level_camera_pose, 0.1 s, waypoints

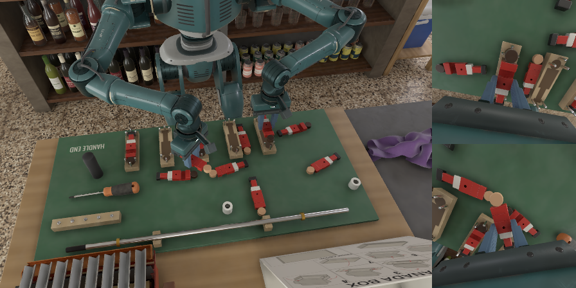R -71 761 539, 0 100 0, -55 0 -83, 29. L 165 761 677, 1 100 0, -99 1 -15, 29. Base. Camera 1655, 0 79 62, 100 0 0
R482690385500600500445500417029 L541690419501600500401501485029 B500500500

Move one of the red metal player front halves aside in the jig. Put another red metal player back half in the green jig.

R484690381500600500410500456000 L541690419501600500401501485000 B500499500
